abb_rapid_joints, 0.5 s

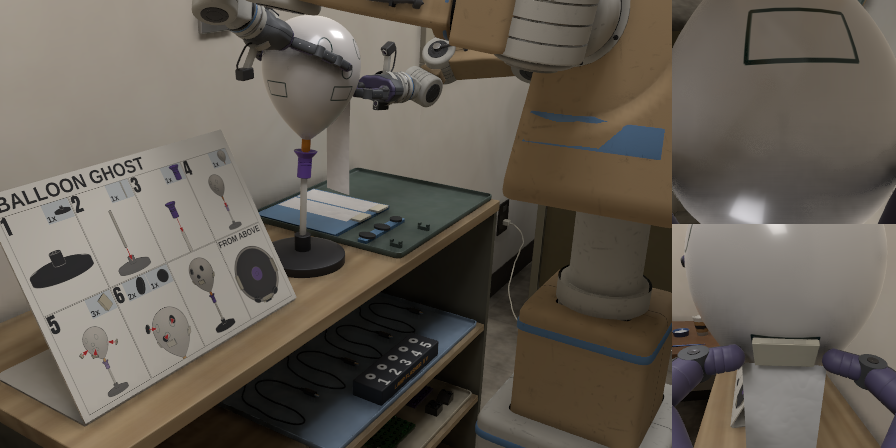R joints 58 23 -42 42 -64 50 106, 530 -99 300, 17 98 10, 99 -17 -1, 51, tips 0 -34 131, 0 33 132. L joints 99 12 -103 49 -31 52 -20, 543 -13 359, -1 -86 -52, 100 -2 0, 126, tips 0 91 135, 0 -90 136. Torso joints 536. Base. Camera -241 1013 560, 53 -77 -36, -82 -57 0
T_ROB_R: MoveAbsJ [57.8,23.4,-42.2,42.0,-64.1,50.5,106.2], vmax, fine, tool0;
T_ROB_R: g_MoveTo 51.0;
T_ROB_R: Set_thumb [0.0,-34.2,131.3];
T_ROB_R: Set_index [0.0,33.4,131.7];
T_ROB_L: MoveAbsJ [99.1,11.5,-102.8,48.9,-30.9,52.5,-20.2], vmax, fine, tool0;
T_ROB_L: g_MoveTo 126.1;
T_ROB_L: Set_thumb [0.0,91.0,135.3];
T_ROB_L: Set_index [0.0,-90.5,135.7];
Set_torso [536.1];
Set_base [0.0,0.0,0.0];

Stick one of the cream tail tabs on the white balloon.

T_ROB_R: MoveAbsJ [61.9,29.1,-55.6,40.0,-62.2,57.7,102.2], vmax, fine, tool0;
T_ROB_R: g_MoveTo 49.8;
T_ROB_R: Set_thumb [0.0,-33.3,131.5];
T_ROB_R: Set_index [0.0,32.9,131.6];
T_ROB_L: MoveAbsJ [99.0,11.5,-102.8,48.9,-30.9,52.4,-20.2], vmax, fine, tool0;
T_ROB_L: Set_thumb [0.0,87.4,137.7];
T_ROB_L: Set_index [0.0,-82.0,140.5];
Set_base [0.0,0.1,0.0];
